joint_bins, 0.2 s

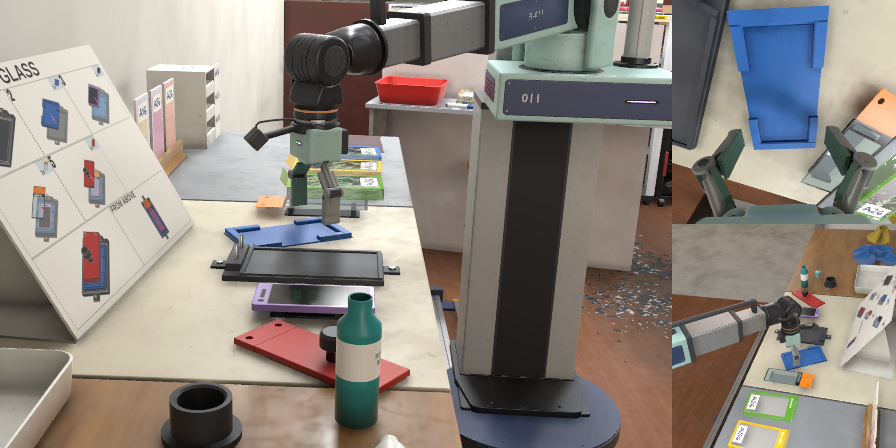R joints 41 84 136 70 0 -83 17, 547 -438 28, 0 0 -100, -86 -52 0, 96. Torso joints 641. Camera 1732 -333 381, -95 -6 -29, -7 100 2

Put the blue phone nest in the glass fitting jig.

128 125 128 129 128 131 128 255 128
